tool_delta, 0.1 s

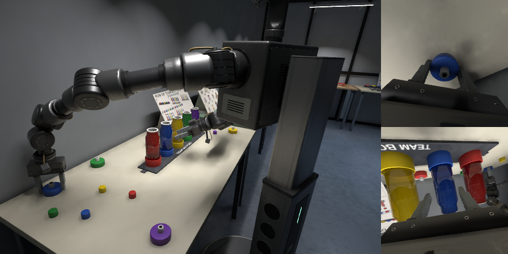R -46 412 1007, -90 43 6, -7 0 -100, 66. L -507 520 678, 0 100 0, -94 0 -33, 63. Base. Camera 537, 2 34 94, 100 -4 0

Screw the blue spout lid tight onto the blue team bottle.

R500500501500500500500 L500500499500500500482 B500500500
